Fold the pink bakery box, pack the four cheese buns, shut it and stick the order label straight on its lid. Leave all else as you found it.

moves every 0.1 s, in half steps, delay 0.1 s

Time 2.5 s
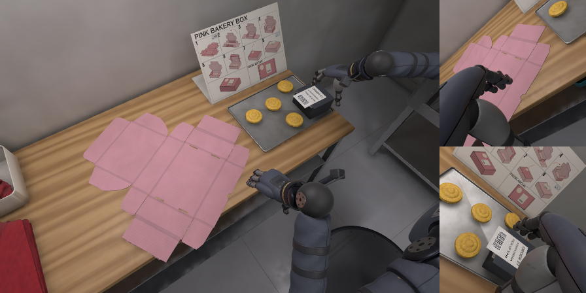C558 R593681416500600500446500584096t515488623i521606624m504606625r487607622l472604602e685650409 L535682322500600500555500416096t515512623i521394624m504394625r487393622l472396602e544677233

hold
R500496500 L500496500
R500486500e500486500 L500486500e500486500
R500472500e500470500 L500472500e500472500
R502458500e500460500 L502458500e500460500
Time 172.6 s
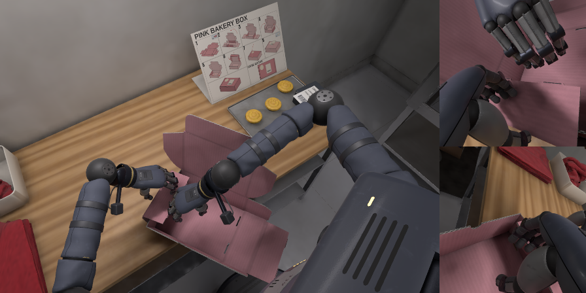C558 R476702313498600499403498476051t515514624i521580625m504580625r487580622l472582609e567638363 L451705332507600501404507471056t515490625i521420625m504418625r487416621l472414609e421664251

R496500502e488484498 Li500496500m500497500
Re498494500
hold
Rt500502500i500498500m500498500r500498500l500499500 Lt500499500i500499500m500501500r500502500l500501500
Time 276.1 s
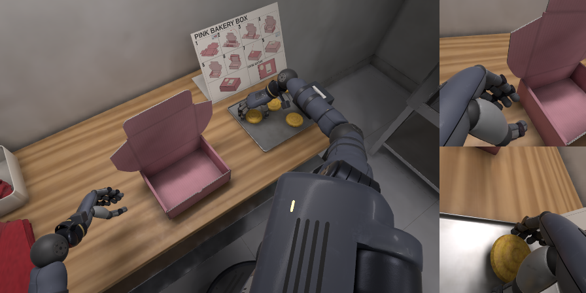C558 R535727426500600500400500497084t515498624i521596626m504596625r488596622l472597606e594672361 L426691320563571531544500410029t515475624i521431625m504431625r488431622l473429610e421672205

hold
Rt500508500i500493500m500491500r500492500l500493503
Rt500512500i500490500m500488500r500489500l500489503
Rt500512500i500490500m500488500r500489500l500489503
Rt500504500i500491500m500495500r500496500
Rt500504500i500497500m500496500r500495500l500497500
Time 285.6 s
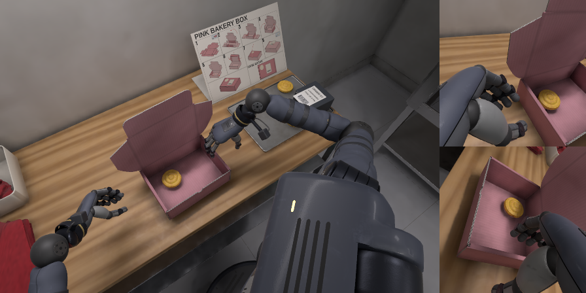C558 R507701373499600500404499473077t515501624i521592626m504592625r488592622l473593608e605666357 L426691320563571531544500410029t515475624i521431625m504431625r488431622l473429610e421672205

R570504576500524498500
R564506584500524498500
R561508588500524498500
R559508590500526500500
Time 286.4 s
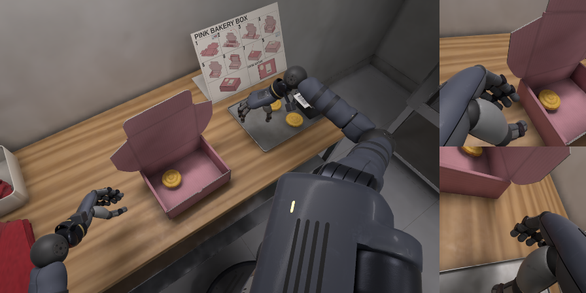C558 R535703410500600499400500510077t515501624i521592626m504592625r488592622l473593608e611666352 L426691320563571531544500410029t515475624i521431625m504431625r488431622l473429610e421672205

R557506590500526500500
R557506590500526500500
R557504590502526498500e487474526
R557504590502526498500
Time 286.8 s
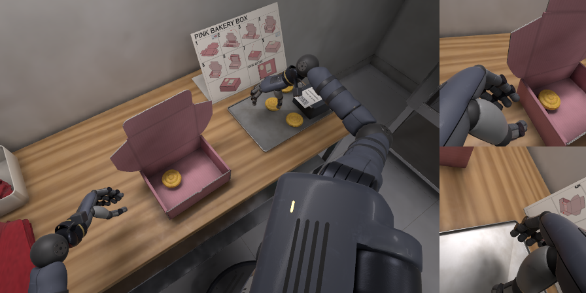C558 R548704429499600499404500528077t515501624i521592626m504592625r488592622l473593608e608663357 L426691320563571531544500410029t515475624i521431625m504431625r488431622l473429610e421672205

R556504582502524498500
R535504551502514500500
R511500518
R500500500
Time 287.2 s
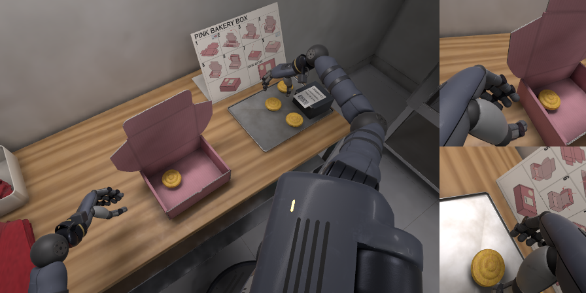C558 R557705443499600500409499541077t515501624i521592626m504592625r488592622l473593608e604660361 L426691320563571531544500410029t515475624i521431625m504431625r488431622l473429610e421672205

hold
hold
hold
R498532500t500497500i500504500m500504500r500504500l500504498
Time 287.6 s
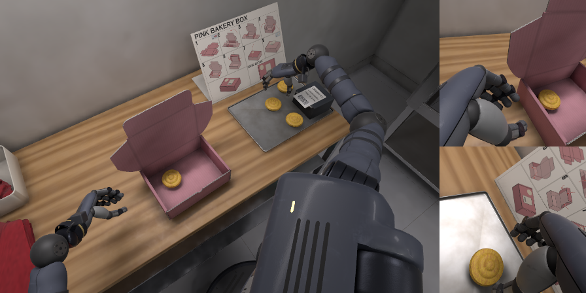C558 R557705443500600500409499541077t515501624i521592626m504592625r488592622l473593608e604660361 L426691320563571531544500410029t515475624i521431625m504431625r488431622l473429610e421672205

R498562498
R500570498i500503500m500503500
R500562500l499503499
R500548498
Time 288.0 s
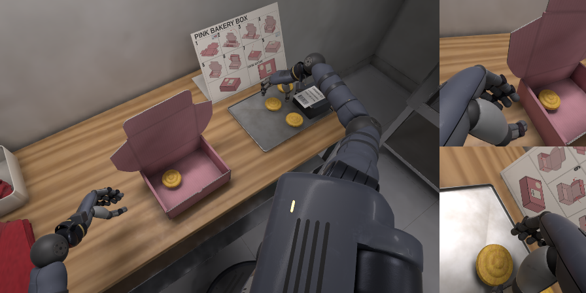C558 R557717443500600500409500541084t515498624i521596626m504596625r488596622l473594607e601666360 L426691320563571531544500410029t515475624i521431625m504431625r488431622l473429610e421672205

R500538498
R500532500
R500532500
R500520500
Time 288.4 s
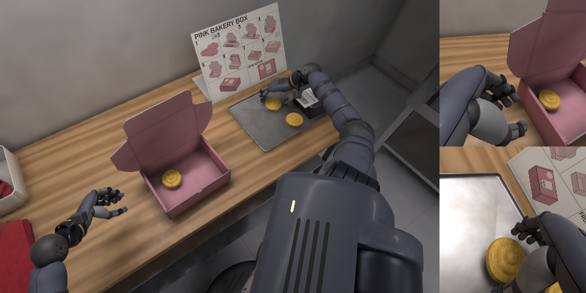C558 R557725443500600500409499541084t515498624i521596626m504596625r488596622l472597606e598669360 L426691320563571531544500410029t515475624i521431625m504431625r488431622l473429610e421672205

hold
hold
hold
hold
hold
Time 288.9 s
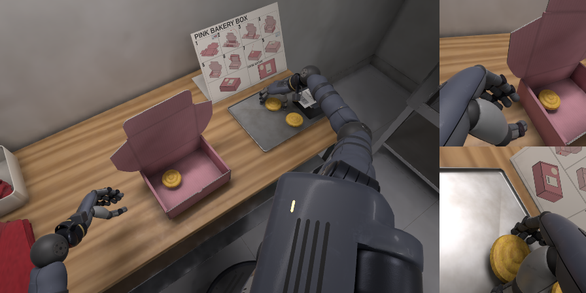C558 R557727443500600500409500541084t515498624i521596626m504596625r488596622l472597606e598669360 L426691320563571531544500410029t515475624i521431625m504431625r488431622l473429610e421672205

hold
R500498498
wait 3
Rt500508500i500493500m500492500r500493500l500493503
Rt500512500i500489500m500488500r500489500l500489503
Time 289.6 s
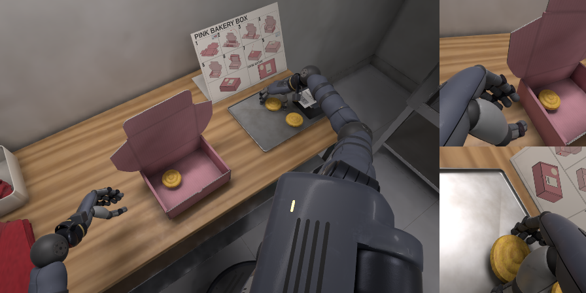C558 R557727443500600500409500541081t515499625i521595626m504595625r488595622l472596607e598669360 L426691320563571531544500410029t515475624i521431625m504431625r488431622l473429610e421672205

Rt500511500i500489500m500488500r500489500l500489502
Rt500509500i500491500m500495500r500491499
Rt500503500i500496500m500495500r500496500l500497500
Rt500503500i500496500r500497500
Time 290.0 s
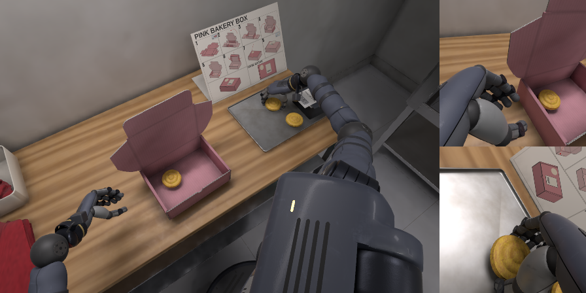C558 R557727443500600500409500541059t515510625i521583626m504584626r488583622l472585609e598669360 L426691320563571531544500410029t515475624i521431625m504431625r488431622l473429610e421672205

Rt501500500i500500499m500499500r500496500l500496500
Rt500501500r500495500l500496500
Rt500501500i500499500m500499500r500495500l500496500
hold
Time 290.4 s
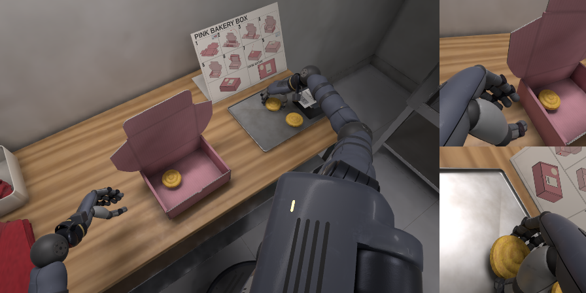C558 R557727443500600500409500541058t515510625i521583625m504583626r488578622l473580609e598669360 L426691320563571531544500410029t515475624i521431625m504431625r488431622l473429610e421672205

hold
R500478500t500502500
R500452500l500499500
R498430496500498500500e528464503
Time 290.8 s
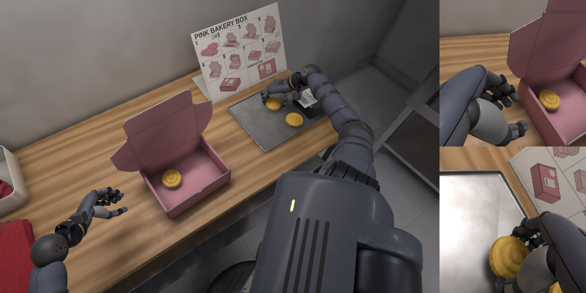C558 R557724443500600501409499541056t515511625i521581626m504581626r488576622l473579609e599669360 L426691320563571531544500410029t515475624i521431625m504431625r488431622l473429610e421672205

R494418488500496500500e532460503
R487416478500492500500t500502500r500499500e528468499
R479426465498486500500i500499500m500499500l500499500
R464454445498480500500
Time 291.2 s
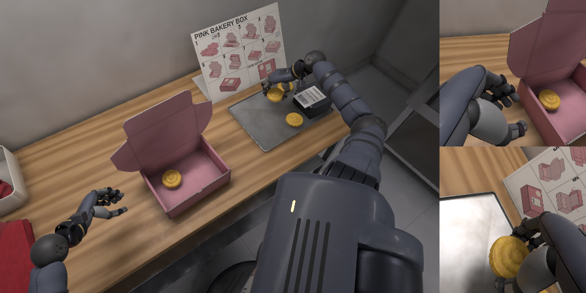C558 R554705438500600500406500535055t515511625i521581626m504581626r488576622l473578609e606661359 L426691320563571531544500410029t515475624i521431625m504431625r488431622l473429610e421672205

R450480427500476500500
R446494416500472500500t500502500i500499500
R444494414498470500500
R444496414498472500500m500499500
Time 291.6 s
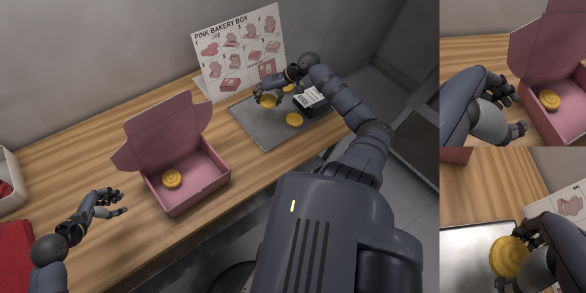C558 R543702421500600501401500516054t515512625i521581626m504581626r488576622l473577609e609664355 L426691320563571531544500410029t515475624i521431625m504431625r488431622l473429610e421672205

R444498414498472500500i500499500r500499500e508508488
R442496414500472502500l500499500e506504492
R442494414500472502500
R444494414498472502500
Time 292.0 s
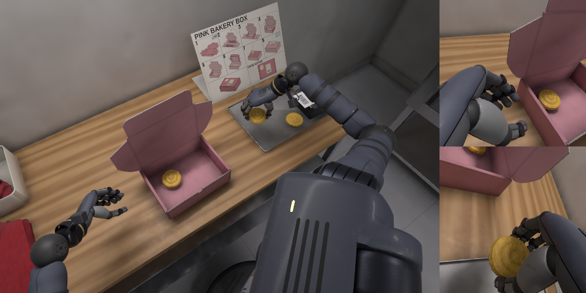C558 R531701403500600501400500495054t515512625i521581626m504580626r488575622l473577609e611665353 L426691320563571531544500410029t515475624i521431625m504431625r488431622l473429610e421672205

R444496414498472500500
R444496416500472500500
R442496418500472500500
R438496422498472502500
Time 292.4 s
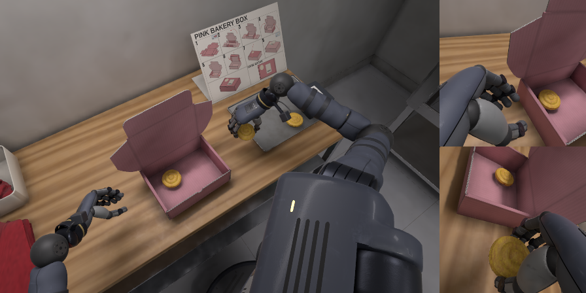C558 R520701386500600501403501476054t515512625i521581626m504580626r488575622l473577609e609665354 L426691320563571531544500410029t515475624i521431625m504431625r488431622l473429610e421672205

R432500430498474502500
R424504446500476500500
R413508457500478500500
R407512467498478502500
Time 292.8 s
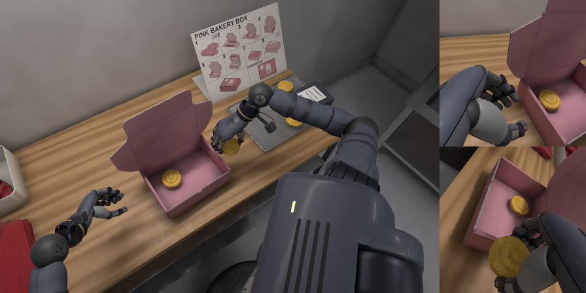C558 R502701371501600500410501457054t515512625i521581626m504580626r488575622l473577609e596667363 L426691320563571531544500410029t515475624i521431625m504431625r488431622l473429610e421672205

R403514471500478502500
R401514471500480502500
R407512473500482502500
R442506484500488500500
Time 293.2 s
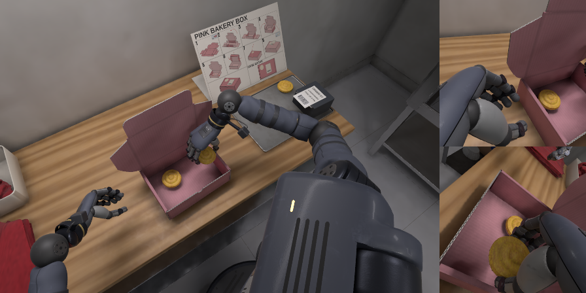C558 R481705365500600500418500443054t515512625i521581626m504580626r488575622l473577609e573677365 L426691320563571531544500410029t515475624i521431625m504431625r488431622l473429610e421672205

hold
R502500500
hold
R500500500500500502500
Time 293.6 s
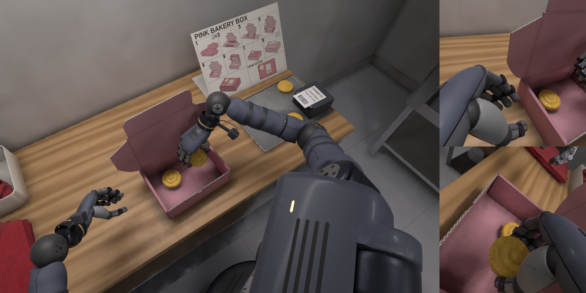C558 R479705365500600500419500442054t515512625i521581626m504580626r488575622l473577609e570677365 L426691320563571531544500410029t515475624i521431625m504431625r488431622l473429610e421672205

hold
R496514506
R490540516
R485560522500502500500
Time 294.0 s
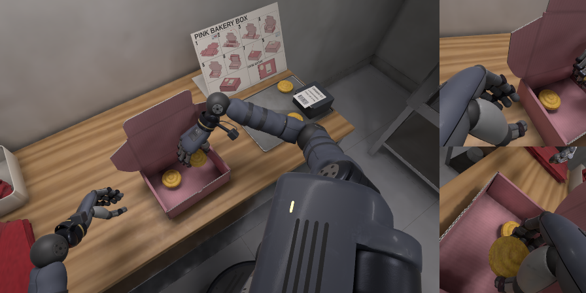C558 R478709366500600500419500441054t515512625i521581626m504580626r488575622l473577609e570678365 L426691320563571531544500410029t515475624i521431625m504431625r488431622l473429610e421672205

R483564524
R485558520
R492546510
R498538504
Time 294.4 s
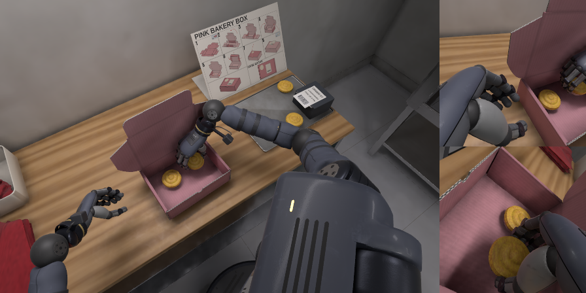C558 R475721370500600500418500442054t515512625i521581626m504580626r488575622l473577609e567682362 L426691320563571531544500410029t515475624i521431625m504431625r488431622l473429610e421672205

R502536500
R502528500
hold
hold
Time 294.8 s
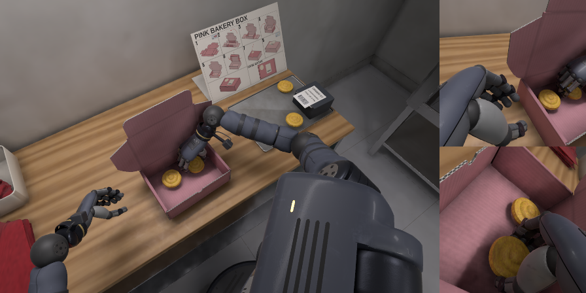C558 R475727370500600500418500442053t515512625i521581626m504580626r488575622l473577609e567683361 L426691320563571531544500410029t515475624i521431625m504431625r488431622l473429610e421672205

hold
Rt500499500i500501500r500501500l500501500
R500500500t500495500i500505500m500505500r500508500l500505501
Rt500491500i500510500m500510500r500514500l500512500
Rt500490500i500510500m500512500r500515500l500513499
Ri500507500r500511500
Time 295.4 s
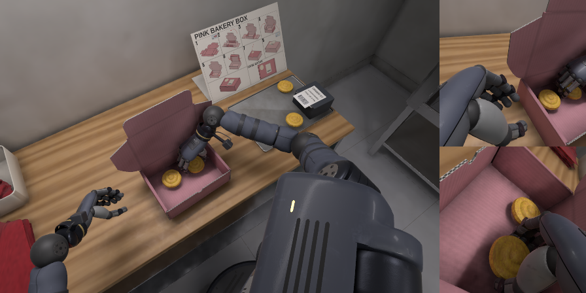C558 R475727370500600500418500442066t515506625i521587626m504587626r488585622l473585610e567683361 L426691320563571531544500410029t515475624i521431625m504431625r488431622l473429610e421672205

Rl500506498
hold
hold
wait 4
R500486500
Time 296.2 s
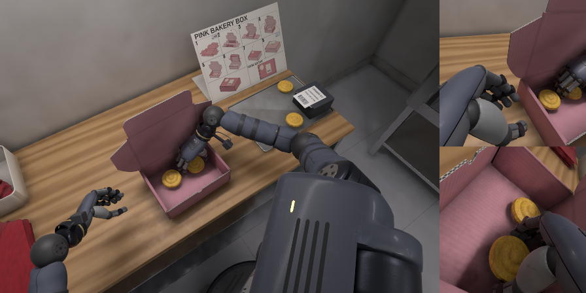C558 R475727370500600500418500442077t515501625i521592626m504593626r488593622l473592608e567683361 L426691320563571531544500410029t515475624i521431625m504431625r488431622l473429610e421672205

R500464500
R504442494
R510426486
R521420481500502500500
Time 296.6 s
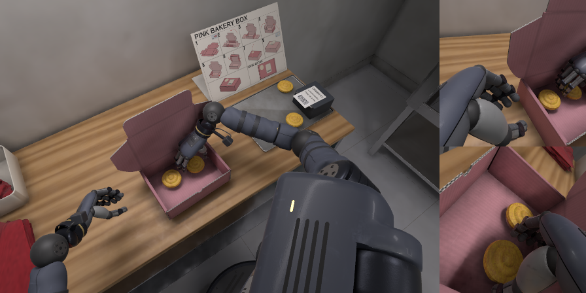C558 R476718369500600500418500442077t515501625i521592626m504593626r488593622l473592608e568680363 L426691320563571531544500410029t515475624i521431625m504431625r488431622l473429610e421672205

R533418479500506500500
R554436488500514500500
R580464506498526500500e592470495
R595484521498534500500e614462485
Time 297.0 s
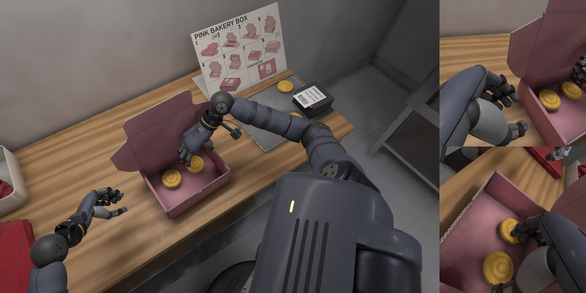C558 R485703366499600501414500449077t515501625i521592626m504593626r488593622l473592608e581674365 L425691320564571531544500410029t515475624i521431625m504431625r488431622l473429610e421672205

R595494525500538500500e617450479
R591496529500538498500e609444473
R585496536500540498500e587474457
R581498546500546498500e566510442
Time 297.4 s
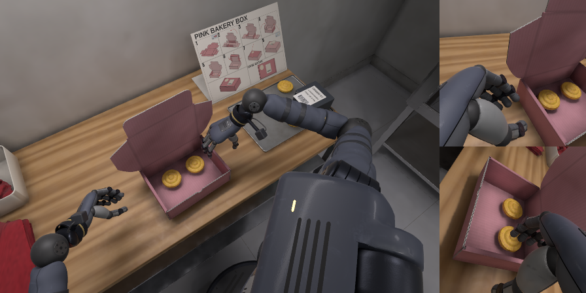C558 R505701372500600500403500475077t515501625i521592626m504593626r488593622l473592608e605665358 L426691320563571531544500410029t515475624i521431625m504431625r488431622l473429610e421672205

R572504560498552498500
R562504570500554500500
R556506578500556500500
R552506580500558498500
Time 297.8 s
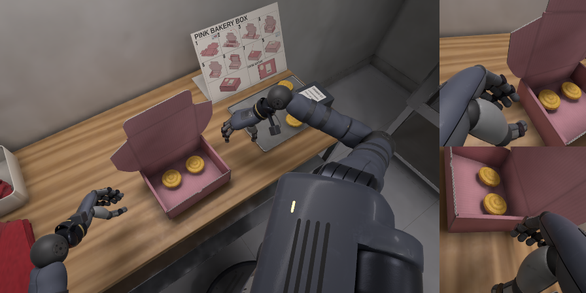C558 R518701384499600500400499508077t515501625i521592626m504593626r488593622l473592608e612669349 L426691320563571531544500410029t515475624i521431625m504431625r488431622l473429610e421672205

R552506580500558498500
R552506580500558498500
R552506580500558498500
R550506581500558498500
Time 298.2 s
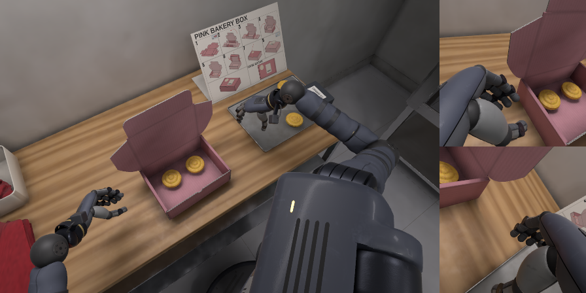C558 R531702403500600500415500553077t515501625i521592626m504593626r488593622l473592608e613672345 L426691320563571531544500410029t515475624i521431625m504431625r488431622l473429610e421672205

R550506579500558500500
R550504579502558500500
R550504579502558498500
R550504579500558498500
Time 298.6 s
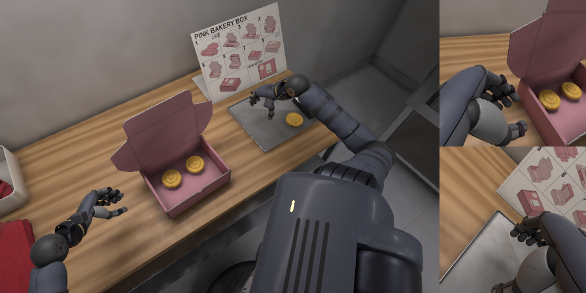C558 R540702418499600500441500581077t515501625i521592626m504593626r488593622l473592608e612673346 L426691320563571531544500410029t515475624i521431625m504431625r488431622l473429610e421672205

R550506577500558498500
R550506577500558498500
R550506579500558500500
R550504579500558500500
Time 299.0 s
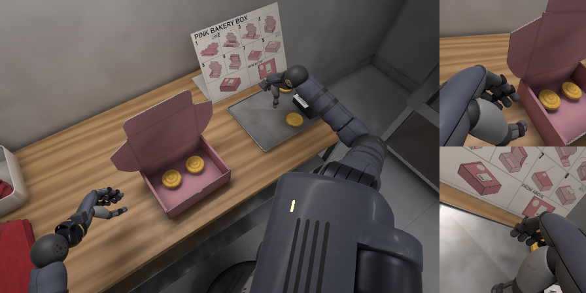C558 R551703435500600500481500598077t515501625i521592626m504593626r488593622l473592608e607672351 L426691320563571531544500410029t515475624i521431625m504431625r488431622l473429610e421672205

R550504579502558498500
R550504577500558498500
R550504579500558498500
R548504577500556498500
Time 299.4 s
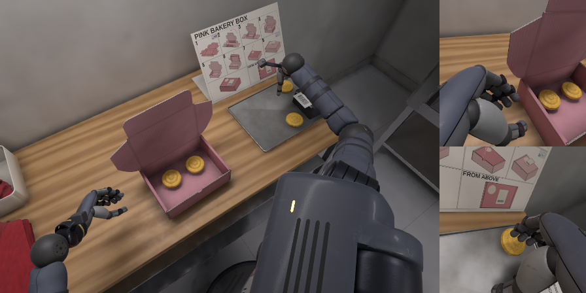C558 R563704455499600499529501596077t515501625i521592626m504593626r488593622l473592608e594668363 L426691320563571531544500410029t515475624i521431625m504431625r488431622l473429610e421672205

R544504573502552498500
R540504567502548498500
R525502543500532498500
hold
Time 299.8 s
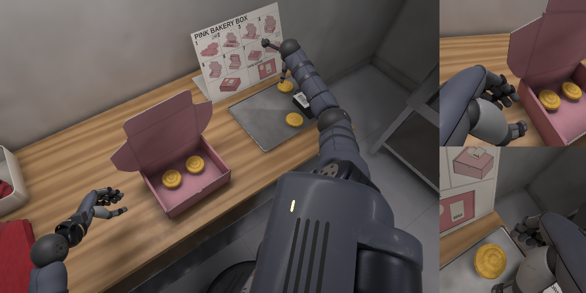C558 R573705470500600500562500578077t515501625i521592626m504593626r488593622l473592608e578662372 L426691320563571531544500410029t515475624i521431625m504431625r488431622l473429610e421672205

hold
hold
R500500500
hold
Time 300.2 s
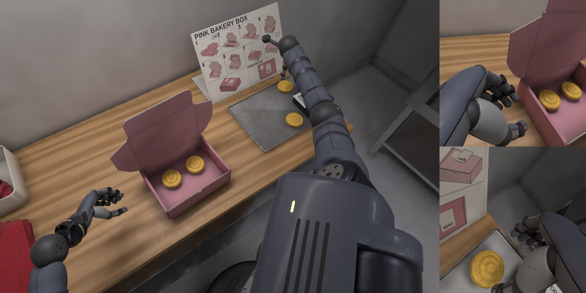C558 R573705470500600500564500577077t515501625i521592626m504593626r488593622l473592608e578662373 L426691320563571531544500410029t515475624i521431625m504431625r488431622l473429610e421672205

R498512500t500497500i500504500m500503500r500504500l499505498
R500540498
R502564496
R502566496
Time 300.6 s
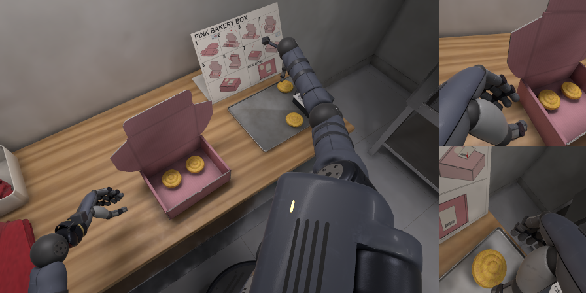C558 R573710470500600500564500577083t515498625i521596626m504595626r488596622l472597606e577664372 L426691320563571531544500410029t515475624i521431625m504431625r488431622l473429610e421672205

R500558498
R500546498
R498536498
R500532500
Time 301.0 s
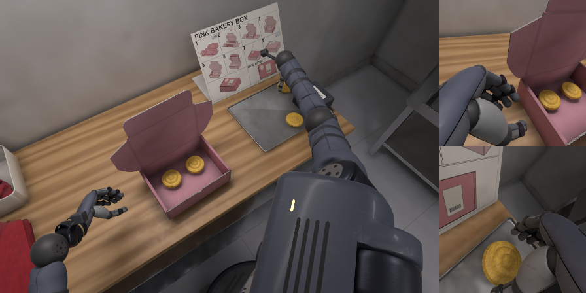C558 R573722470500600500564500577084t515498625i521596626m504596626r488597622l472597606e574667371 L426691320563571531544500410029t515475624i521431625m504431625r488431622l473429610e421672205

R500526500
R500514500
R500504500
hold
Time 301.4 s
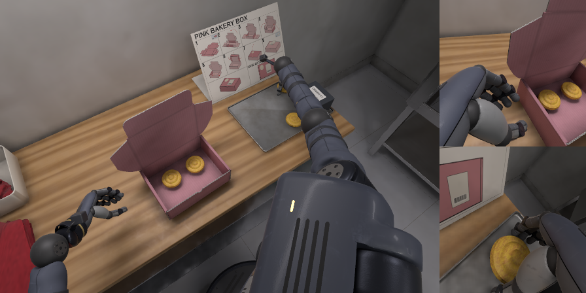C558 R573727470500600500564500577084t515498625i521596626m504596626r488597622l472597606e572667371 L426691320563571531544500410029t515475624i521431625m504431625r488431622l473429610e421672205

hold
Rt500506500i500495500m500494500r500495500l500494502
Rt500511500i500489500m500489500r500489500l501489503
Rt500511500m500489500l500491503
Rt500510500i500490500m500494500r500490500l500492501
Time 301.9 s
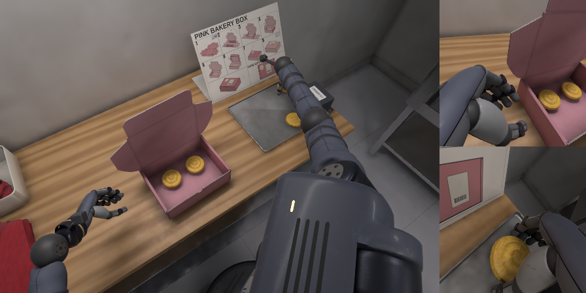C558 R573727470500600500564500577069t515505625i521588626m504588626r488589622l473589609e572667371 L426691320563571531544500410029t515475624i521431625m504431625r488431622l473429610e421672205

Rt500503500i500497500m500495500r500496500
Rt500503500i500496500r500496500
Rt500499500i500501500m500499500r500496500l500498500
Rt500501500i500500499r500495500l500497500
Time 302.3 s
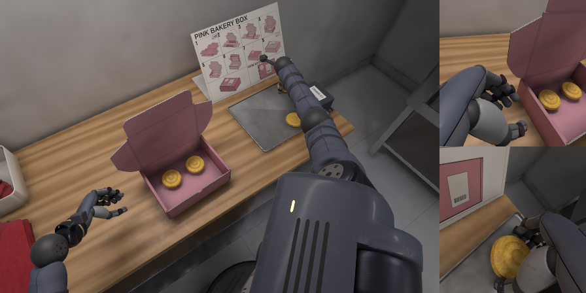C558 R573727470500600500564500577058t515510625i521583626m504583626r488583622l473583609e572667371 L426691320563571531544500410029t515475624i521431625m504431625r488431622l473429610e421672205

Rm500500499l500496500
Ri500499500
Rl500499500
hold
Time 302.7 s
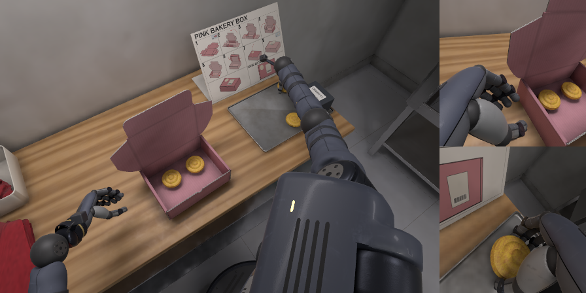C558 R573727470500600500564500577059t515510625i521583626m504583625r488578622l473580609e572667371 L426691320563571531544500410029t515475624i521431625m504431625r488431622l473429610e421672205

hold
R500476500r500499500
R500450498
R496424494500494500500
R492412488500484500500
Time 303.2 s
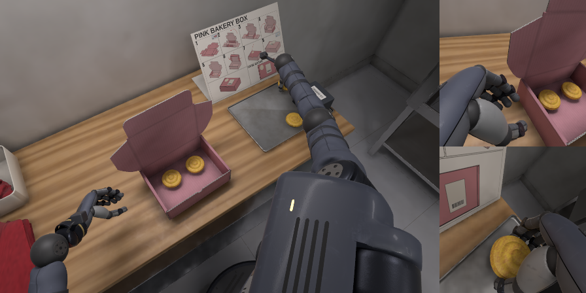C558 R573722470500600500564500577058t515510625i521583626m504583625r488578622l473580609e574667371 L426691320563571531544500410029t515475624i521431625m504431625r488431622l473429610e421672205

R485416474500476502500i500499500e568490484
R473432457500468502500
R458460435498456500500
R446486416498446500500
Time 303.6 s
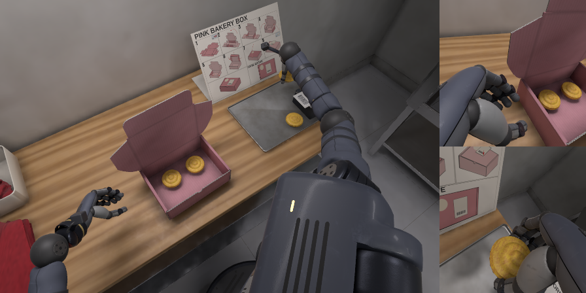C558 R570705464500600501550499587058t515510625i521583626m504583625r488578622l473580609e588665368 L426691320563571531544500410029t515475624i521431625m504431625r488431622l473429610e421672205

R443496408500442500500
R443498408500442502500
R441498408498444502500
R441498408498444502500
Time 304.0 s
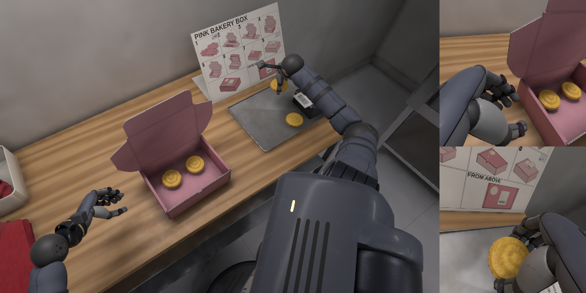C558 R556702443501600501506499600058t515510625i521582626m504583625r488578622l473580609e605670355 L426691320563571531544500410029t515475624i521431625m504431625r488431622l473429610e421672205

R441498408498442500500
R443498410498442500500
R443498410498442502500
R443498410498444502500
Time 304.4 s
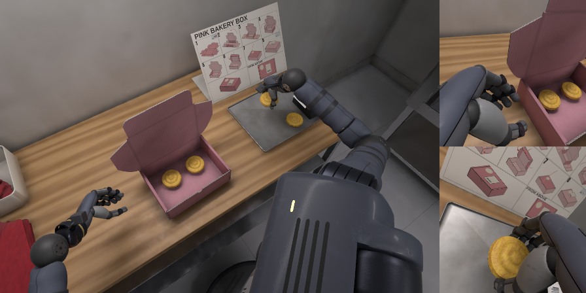C558 R544701423501600501464500593058t515510625i521582626m504583625r488578622l473580609e611673347 L426691320563571531544500410029t515475624i521431625m504431625r488431622l473429610e421672205

R441498408498444502500
R441498410498442502500
R441498410500442502500
R441496410500444502500
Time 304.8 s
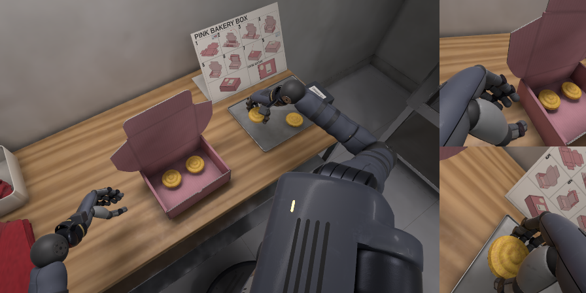C558 R531701404501600500428500570058t515510625i521582626m504583625r488578622l473580609e613673344 L426691320563571531544500410029t515475624i521431625m504431625r488431622l473429610e421672205

R441496410498444502500e504482514
R441498410498444500500
R439500412498444500500
R434498416498446502500
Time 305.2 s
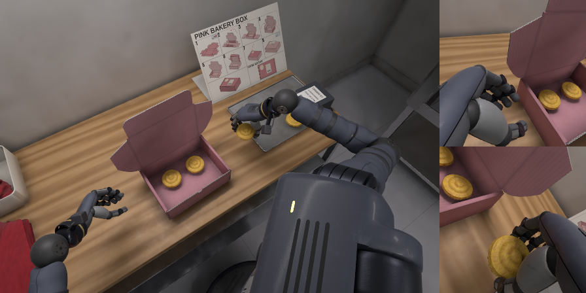C558 R520700386501600501408500539058t515510625i521582626m504583625r488578622l473580609e614669347 L426691320563571531544500410029t515475624i521431625m504431625r488431622l473429610e421672205

R426500424498450502500
R420504430500454502500e446488554
R416508438500456502500l500499500e427516546
R412508441498458502500e407546531
